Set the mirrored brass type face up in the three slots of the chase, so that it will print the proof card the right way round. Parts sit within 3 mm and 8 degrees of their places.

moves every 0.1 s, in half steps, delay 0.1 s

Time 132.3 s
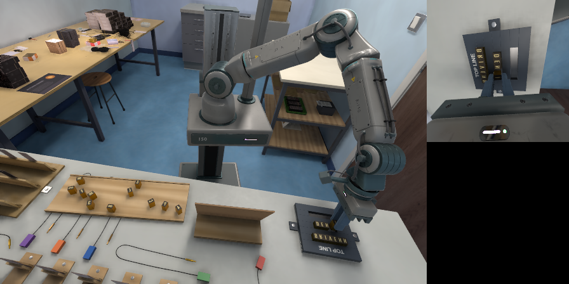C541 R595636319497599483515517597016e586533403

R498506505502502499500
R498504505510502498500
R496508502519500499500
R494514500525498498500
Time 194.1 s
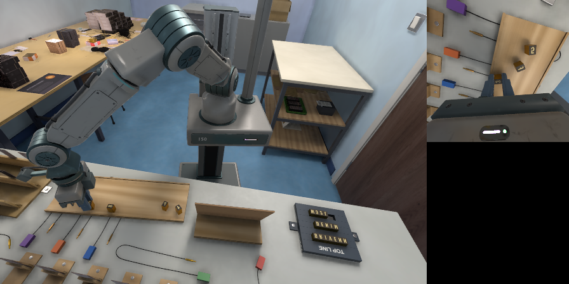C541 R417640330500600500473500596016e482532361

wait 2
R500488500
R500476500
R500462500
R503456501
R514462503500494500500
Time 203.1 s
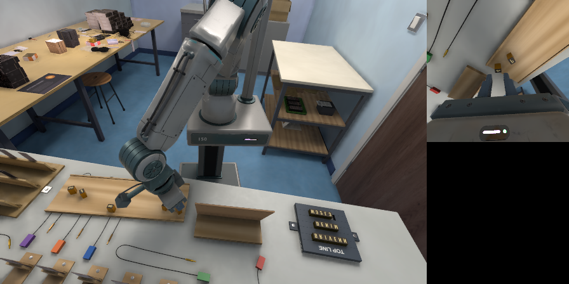C541 R482632329522596518437500578025e512517367

R499506498
hold
hold
hold
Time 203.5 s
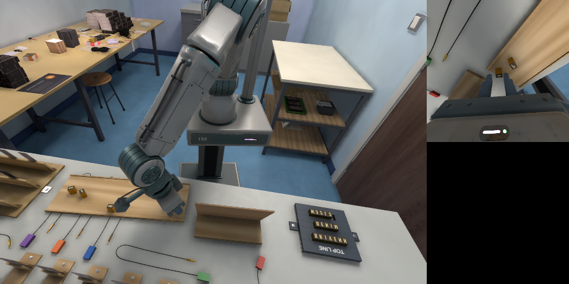C541 R482635328522596517438500578025e511518366

R502508504
R503518507
R500522506
R499520503
R500516500
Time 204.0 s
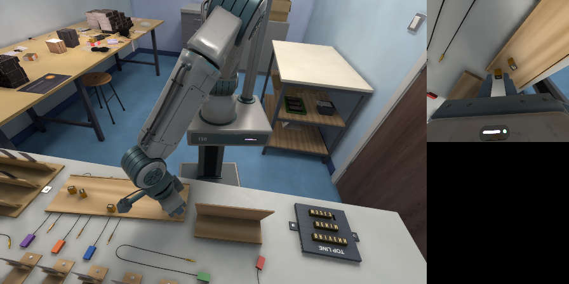C541 R482637329522596517437500578025e511519365

R502512499
R500506500
hold
hold
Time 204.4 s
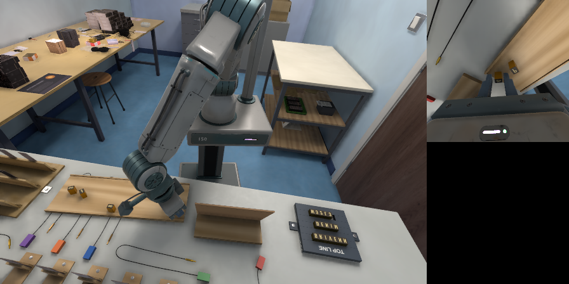C541 R482640329521596517437500578025e511520364

R500500500500500500475
hold
hold
hold
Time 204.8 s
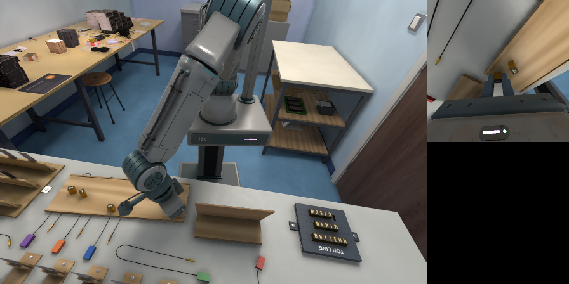C541 R482640329521596517437500578016e511520364

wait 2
R500490500
R500478500
R500462500
R501454502
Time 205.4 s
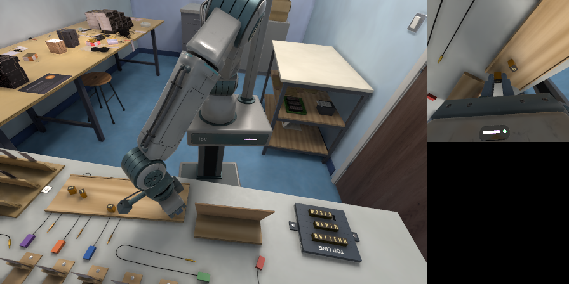C541 R482637329521596517438500578016e511519365

R504454505500494500500
R512458512503486501500
R531452533503470501500
R552442552503456503500
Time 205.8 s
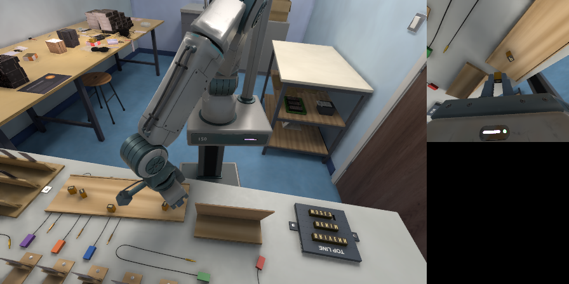C541 R483629330520596518434500575016e513514370

R573436567502446504500
R589438569503442503500
R602446562503440503500
R610454552504438505500
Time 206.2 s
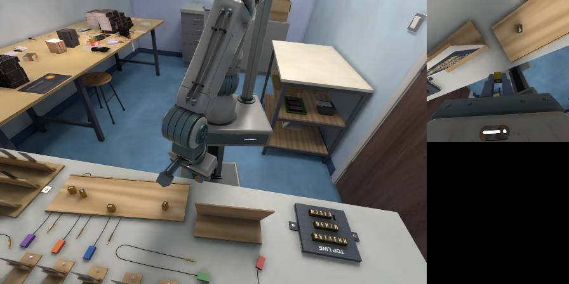C541 R499616343509596526410497544016e520503386

R620464534502438506500
R627470519502440504500
R628478501502440504500
R629484487500440504500
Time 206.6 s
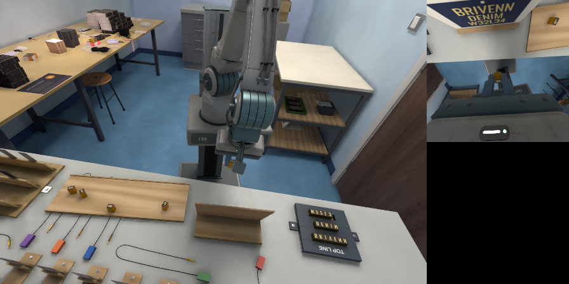C541 R523609350494596527400493503016e526496400

R630494474500438504500e558516493
R629500466499438503500e565524484
R626508459499440503500
R624512455497440503500
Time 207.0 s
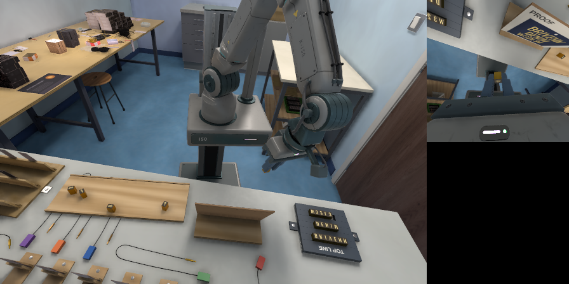C541 R548608344480596521409490460016e537499400

R623520451497440503500
R623526453497438503500
R622536456496440502500
R619544459496440502500
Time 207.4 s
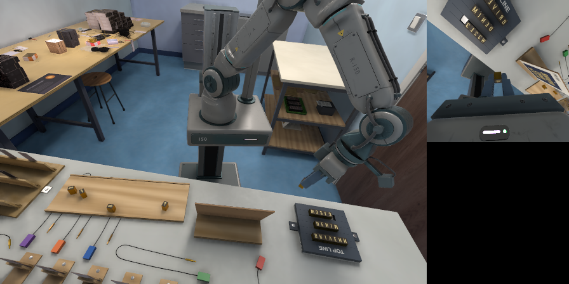C541 R573612335471595510434487426016e550507393

R614554468496440502500
R604562474496442502500
R582564483496452500500
R558560489496462500500
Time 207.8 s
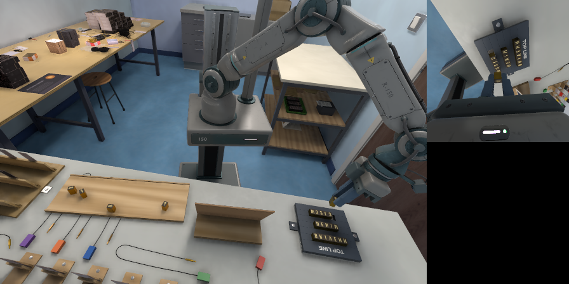C541 R593621330469595497464485408016e564519388

R533548495497474499500
R516532498497482499500
R504516498
hold
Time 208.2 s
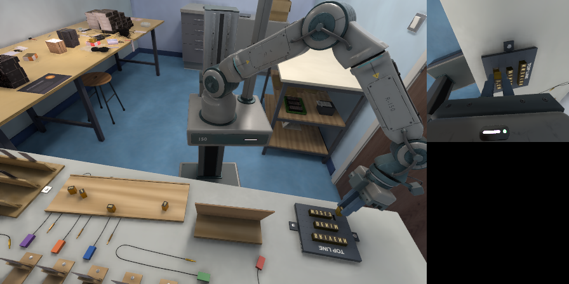C541 R602632328471595488485483403016e569525386

hold
hold
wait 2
R497510499
R496522500
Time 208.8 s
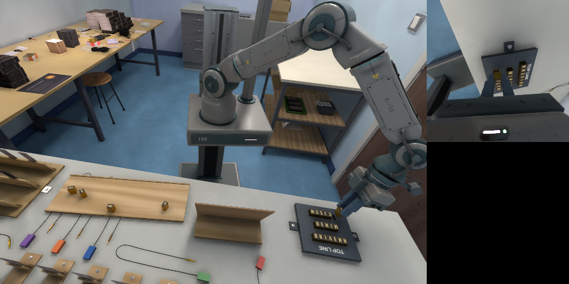C541 R602632328471595488485483403016e569525386

R492524501499500498500
R492514501
R494508500
R497508499
